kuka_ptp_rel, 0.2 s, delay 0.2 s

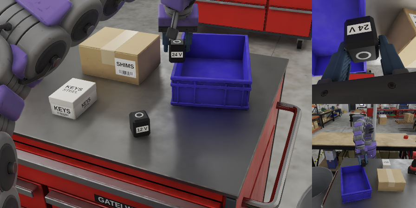R joints -7 15 21 9 -14 23 -33, 696 -233 152, 40 5 -92, -9 100 1, 46. Torso joints 262. Camera -268 -290 578, 84 10 -53, 10 -99 -2

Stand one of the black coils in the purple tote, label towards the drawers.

PTP_REL {A1 7.98, A2 3.01, A3 -4.99, A4 -3.10, A5 6.05, A6 2.02, A7 6.49}
GRIP(36.3)
SET_torso({t1 1.3})
